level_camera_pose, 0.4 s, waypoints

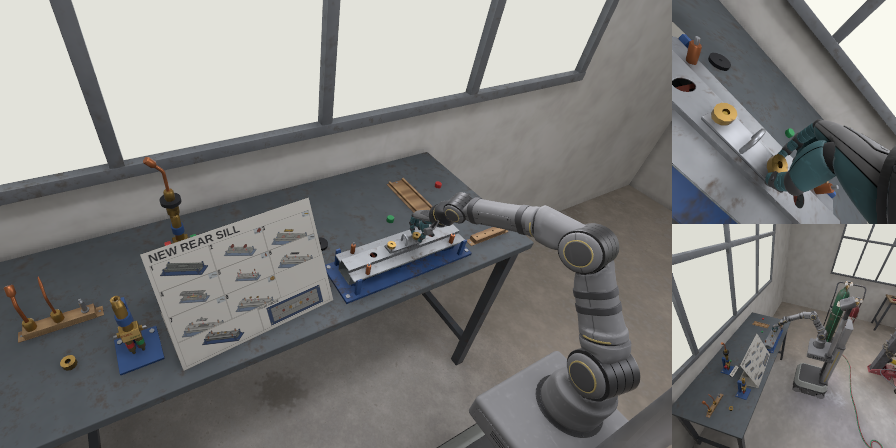R 300 864 914, 0 100 0, -46 0 89, 12, tips 12 23 105, 13 56 105, 6 38 59. Base. Camera 960, 4 67 74, 100 -7 0
R575716479500600500454500589012t500500500i500500500m500500500 B500500500

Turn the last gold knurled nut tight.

R575716478500600500454500589015t492499500i509503500m500500499
